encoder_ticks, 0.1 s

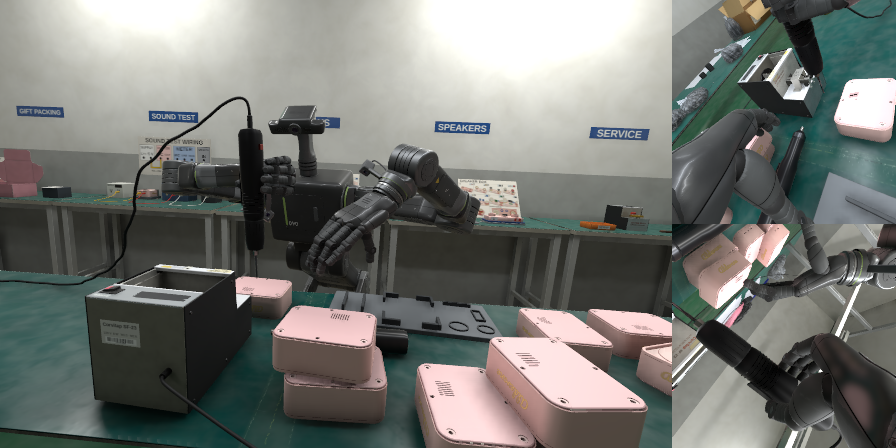R joints 118 11 -86 98 14 -57 -7, 655 121 267, 99 -11 2, 11 99 -3, 39, tips 17 21 125, 21 75 126, 4 75 125, -13 74 122, -27 70 109. L joints 108 58 -67 85 102 -72 -6, 621 285 134, -2 -18 -98, -82 57 -8, 96, tips 15 22 118, 21 -115 119, 4 -116 120, -13 -116 117, -29 -113 96. Torso joints 100. Base. Camera 1165 436 303, -94 -29 -17, -30 95 5
3390,2169,1074,3163,2203,1395,1964,39,17,21,125,21,75,126,4,75,125,-13,74,122,-27,70,109,3274,2713,1281,3010,3203,1229,1981,96,15,22,118,21,-115,119,4,-116,120,-13,-116,117,-29,-113,96,100,0,0,2048

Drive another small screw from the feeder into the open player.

3395,2207,1074,3109,2227,1483,1935,24,14,42,120,21,62,124,4,69,123,-13,71,121,-27,70,109,3273,2713,1281,3011,3204,1230,1980,96,15,21,118,21,-114,119,4,-116,120,-13,-115,117,-28,-114,95,101,0,0,2048
